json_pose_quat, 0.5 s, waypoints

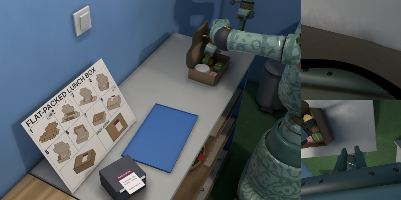R 429 -219 141, 0 24 -97, -2 -97 -24, 19. L 524 -43 28, 20 0 -98, -1 -100 -1, 59. Base. Camera 60 1347 971, 38 -66 -64, -87 -50 0
{"right": {"position": [0.429, -0.219, 0.141], "rotation": [0.121, -0.993, 0.012, 0.000], "gripper": 0.019}, "left": {"position": [0.524, -0.043, 0.028], "rotation": [0.003, -0.995, 0.006, -0.102], "gripper": 0.059}, "base": [0.000, 0.000, 0.000]}

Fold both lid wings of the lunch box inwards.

{"left": {"position": [0.515, -0.040, 0.072], "rotation": [0.002, -0.995, 0.010, -0.102], "gripper": 0.058}}
